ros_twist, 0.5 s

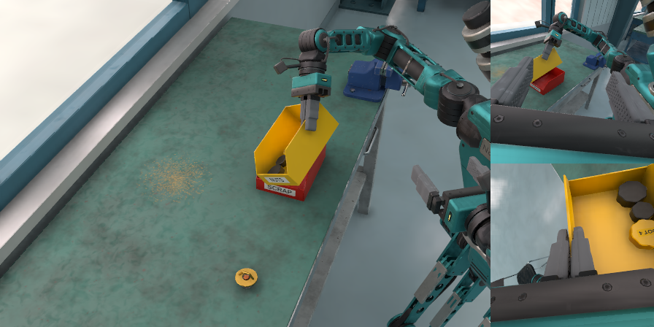R 400 -333 259, 35 62 -70, 28 -79 -55, 7. L 368 105 462, -17 -98 -7, -98 18 -3, 94. Camera 955 684 1161, -27 -70 -66, -92 38 -3

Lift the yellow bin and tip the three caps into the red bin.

right_twist: {linear: {x: -0.102, y: -0.099, z: 0.072}, angular: {x: 0.41, y: 0.52, z: -0.30}}
right_gripper: {position: 0.000}
left_twist: {linear: {x: 0.000, y: 0.000, z: 0.000}, angular: {x: 0.00, y: 0.00, z: 0.00}}
left_gripper: {position: 0.094}
